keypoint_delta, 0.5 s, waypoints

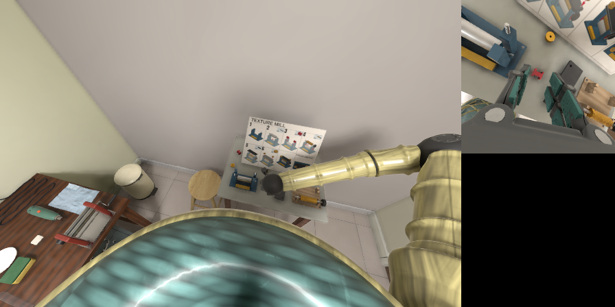R 205 777 391, 14 89 43, 99 -14 -4, 39. Camera 863, 0 78 62, 100 0 0

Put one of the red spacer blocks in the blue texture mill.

R508507499492496507490512482
